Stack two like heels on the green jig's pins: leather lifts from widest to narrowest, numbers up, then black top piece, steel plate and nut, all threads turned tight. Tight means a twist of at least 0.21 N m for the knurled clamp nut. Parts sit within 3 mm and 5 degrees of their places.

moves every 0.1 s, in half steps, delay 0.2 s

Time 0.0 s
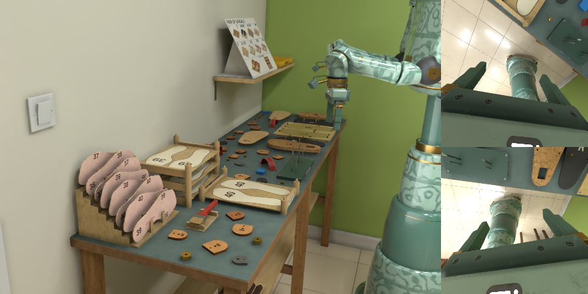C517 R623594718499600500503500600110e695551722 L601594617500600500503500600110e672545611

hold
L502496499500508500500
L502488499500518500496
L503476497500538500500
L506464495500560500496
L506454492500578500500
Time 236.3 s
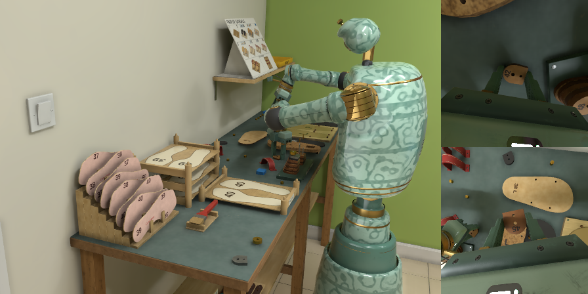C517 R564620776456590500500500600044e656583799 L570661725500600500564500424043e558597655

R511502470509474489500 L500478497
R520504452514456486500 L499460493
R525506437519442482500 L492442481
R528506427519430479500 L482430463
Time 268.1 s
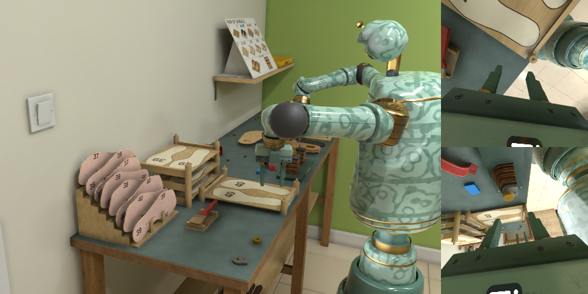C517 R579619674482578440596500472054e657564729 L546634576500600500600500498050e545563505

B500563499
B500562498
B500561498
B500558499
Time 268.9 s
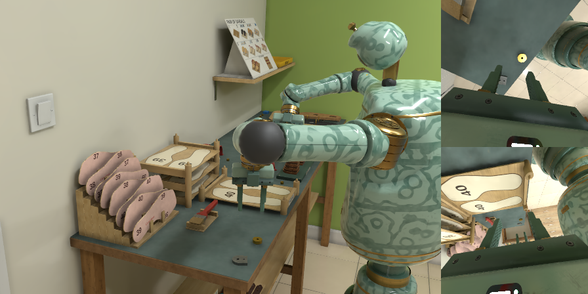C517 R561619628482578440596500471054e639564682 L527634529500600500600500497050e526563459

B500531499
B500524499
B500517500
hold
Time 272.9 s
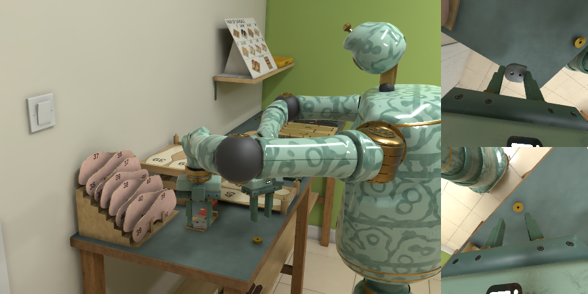C517 R535642536500600498419499441041e558577603 L493636512501600500600499499039e515566446

R501498502500498500500 L502500499
hold
hold
R502508499
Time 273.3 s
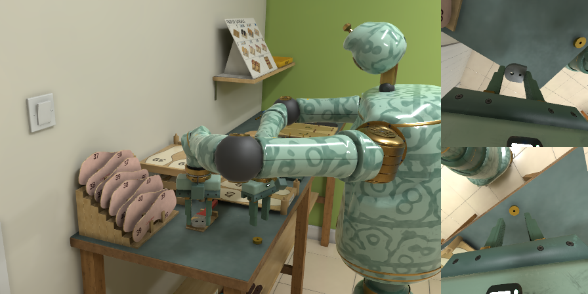C517 R534643533500600500431500427041e558578600 L493636513500600500600500498039e515566446

R500520500
R500538503
R498548504
R500554503500502500500
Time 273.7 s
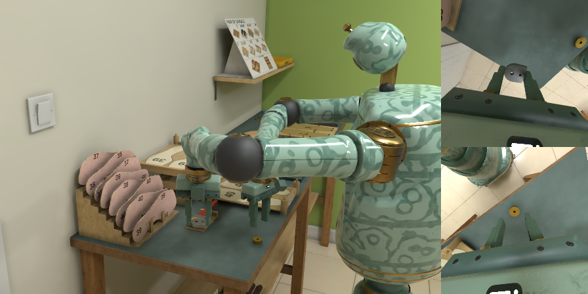C517 R534645533500600500432500427041e558579600 L493636513500600500600500498039e515566446

R501550502
R501540502
R500530500500500503500
R500520500
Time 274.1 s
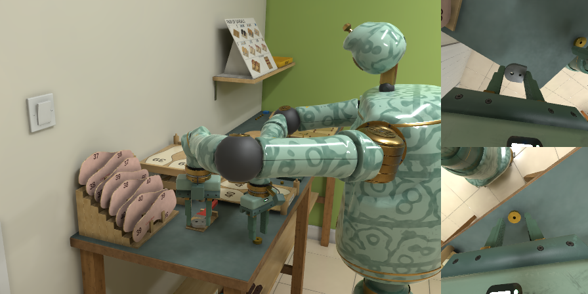C517 R533655533501600500431501427041e559586599 L493636513500600500600500498039e515566446

R500514500500500500460
R500508500
hold
hold
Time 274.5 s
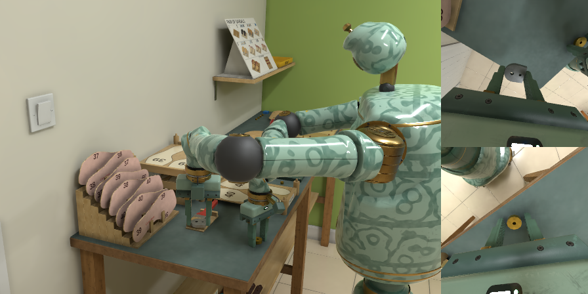C517 R533660534500600500431500427026e559590599 L493636513500600500600500498039e515566446

hold
R502496499
R501488502
R501470504500504500500
R501456510500510500500
R502446524500528500500
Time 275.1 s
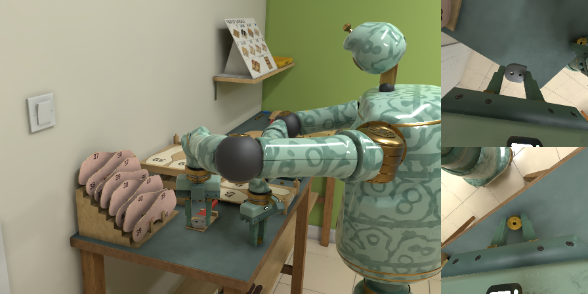C517 R533659534500600500431500427026e559589599 L492636513500600500600500498039e515566446

R502446543500548500500
R503454566500572500500
R503462581502588499500
R504466588500598497500
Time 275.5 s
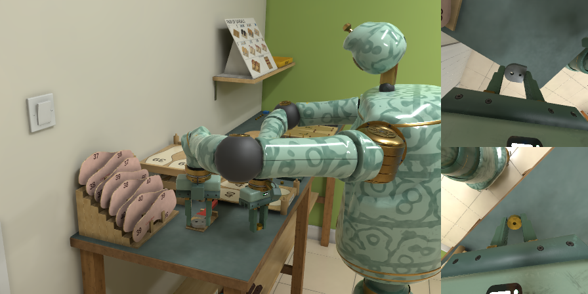C517 R533649538499600500418499442026e559581605 L492636512500600500600500498039e515566446

R503468591500600497500
R503476594502602499500
R502482592502602499500
R503490591502602499500
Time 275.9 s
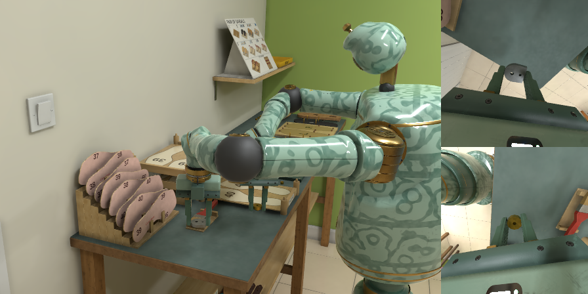C517 R534642556500600500400500505026e564570620 L493636513500600500600500498039e515566446

R503496591502600499500
R503498591502600499500
R503498591502600499500
R503498591500602500500
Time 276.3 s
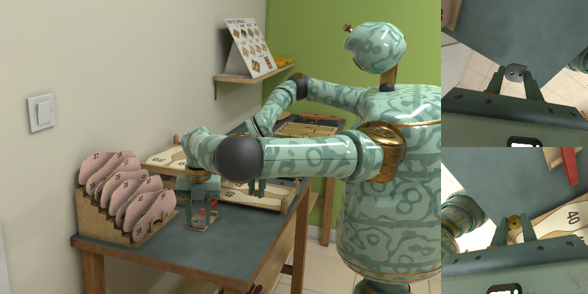C517 R534640573500600500423500564026e572562632 L493636513500600500600500498039e515566445

R503500591500602500500
R503500591502600499500
R503498591502600499500
R502498590502600499500
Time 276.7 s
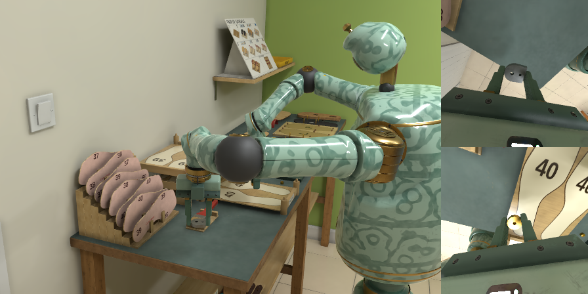C517 R535640594500600500494500600026e582558642 L493636513500600500600500498039e515566445

R502498590500600500500
R503498591500600500500e542500528
R503500591502600499500e543510529
R503500591502602499500e539522527
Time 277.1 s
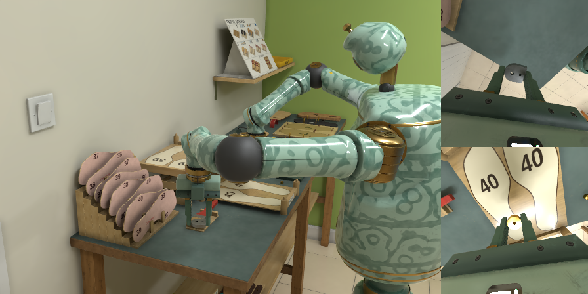C517 R535640613500600500562500579026e591555648 L493636513500600500600500498039e515566445

R502500590502600499500e534512521
R504498588501598502500e532516520
R503498584503592500500e526512515
R504498570502578499500e519510510
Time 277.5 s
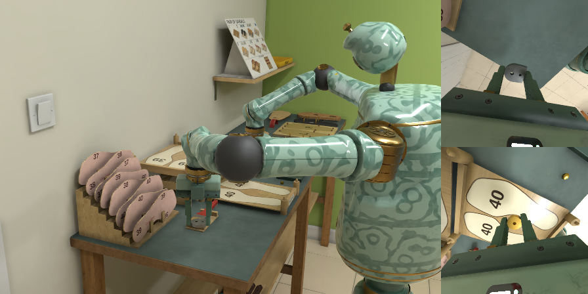C517 R536640632500600499598500518026e599558653 L493636513500600500600500498039e515566446

R503500553500560500500e508498504
R500498528501534502500e504498502
Re500498500
hold
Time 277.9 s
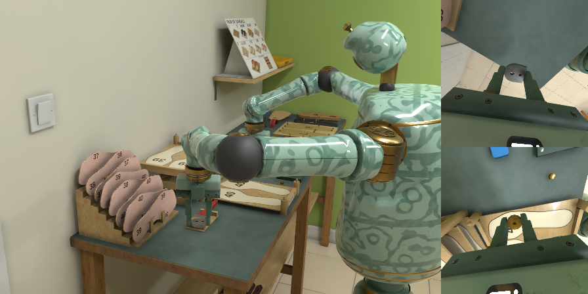C517 R536640647500600500592500462026e603559656 L493636513500600500600500498039e515566446

R502498499
hold
B500497500
B500491500
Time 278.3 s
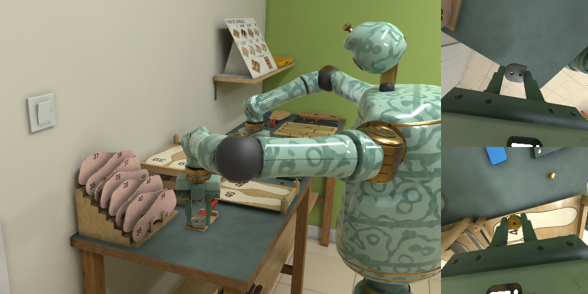C517 R536640648500600500590501457026e603559656 L493636513500600500600500498039e515566446

B500483500
B500477501
B500470501
B500465501
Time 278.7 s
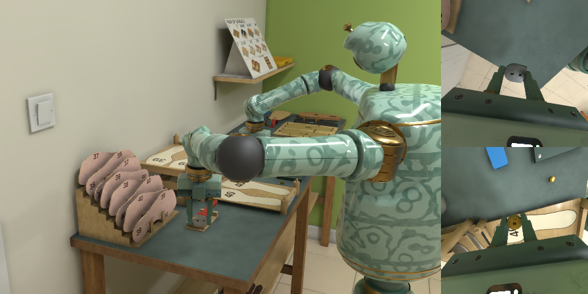C517 R537640651500600501590500457026e605559659 L494636515500600500600500498039e516566449

B501459501
B501454501
B501449501
B500445501
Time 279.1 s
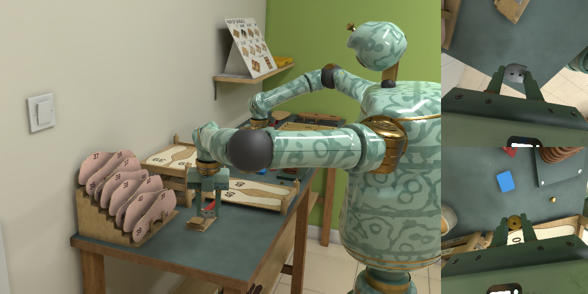C517 R542640664500600500591501458026e610559672 L499636528500600500600500499039e522566461

B500442501
B500439501
B501437501
B501436502
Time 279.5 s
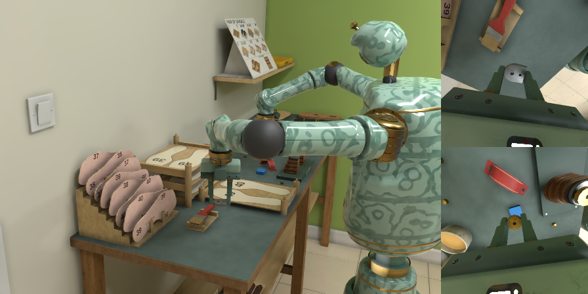C517 R550640684500600500591500458026e617559693 L507636549500600500600500499039e530566482

B501435502
B500436501
B500437501
B500439501
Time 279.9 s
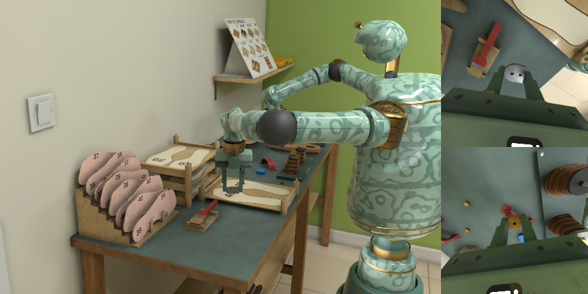C517 R559640709500600500591500458026e627559717 L517636573500600500600500500039e541566506

B501441501
B501445501
B501449501
B500453501
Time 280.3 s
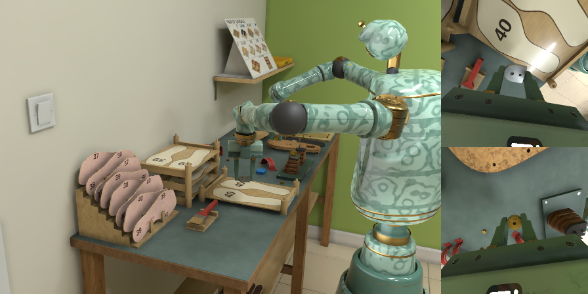C517 R568640732500600500591501458026e636559741 L527636596500600500600500500039e550566530

B500458501
B500463501
B500470501
B500476501
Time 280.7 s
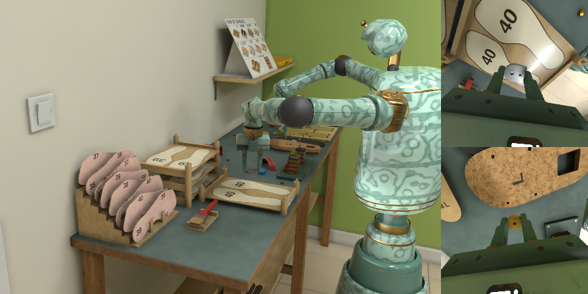C517 R575640751500600500591500459026e642559759 L534636615500600500600500500039e558566548

B500483500
B500490500
hold
hold
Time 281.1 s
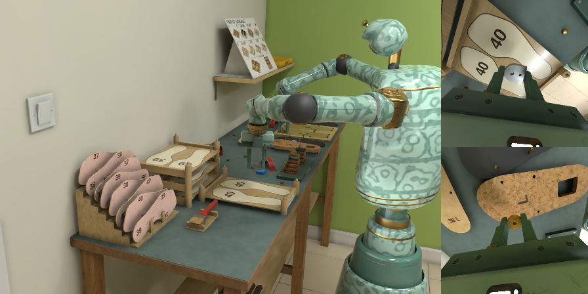C517 R579640760500600500591500459026e646559769 L538636624500600500600500500039e562566557

hold
hold
hold
L510496512500502500500
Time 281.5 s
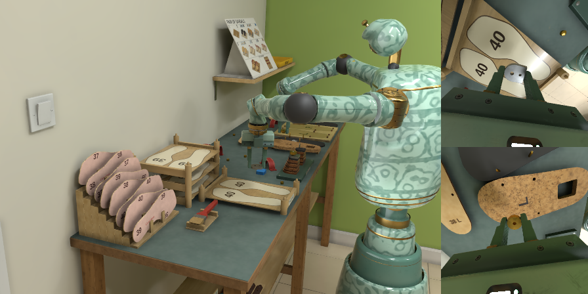C517 R579640761500600500591500459026e646559770 L538636625500600500600500500039e562566558

L519492526500504500500
L534488553500506500500
L549484574500510500500
L562480592500512500500
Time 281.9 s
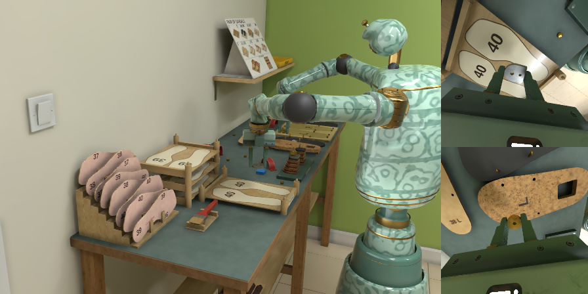C517 R579640761500600500591501459026e646559770 L540636627500600500600500499039e561566560

L567478601500512500500
L569478604500514500500
L569478604502514499500
L569480604503514500500
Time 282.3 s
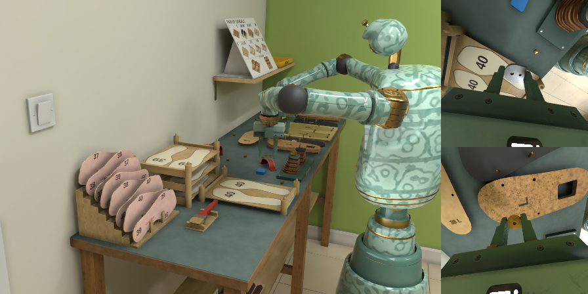C517 R579640761500600500591500459026e646559770 L551632645500600499600500492039e558562575

L569484604503514500500
L569490604500514500500
L569494607500514500500
L569496607503512500500
